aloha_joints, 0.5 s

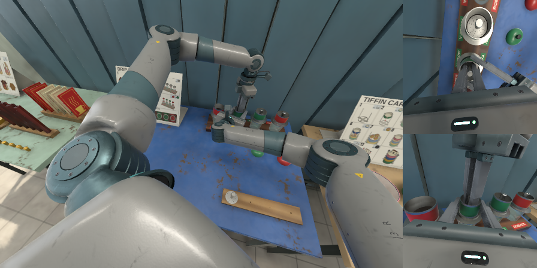R joints 78 -20 -111 78 5 -84 108, 670 312 124, 95 21 -25, 22 -98 0, 57. L joints 102 43 -110 89 99 -78 5, 666 311 127, 0 0 -100, -62 -78 0, 14. Torso joints 676. Base. Head 44 49. Camera 112 58 598, 47 46 -76, 70 -72 0
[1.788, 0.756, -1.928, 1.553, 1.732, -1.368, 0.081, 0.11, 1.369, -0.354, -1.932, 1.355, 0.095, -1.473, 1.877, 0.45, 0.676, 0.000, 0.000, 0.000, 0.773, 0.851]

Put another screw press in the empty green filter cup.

[1.761, 0.763, -1.877, 1.551, 1.710, -1.401, -1.184, 0.00, 1.372, -0.352, -1.931, 1.361, 0.093, -1.477, 1.879, 0.38, 0.674, 0.000, 0.000, 0.000, 0.772, 0.851]
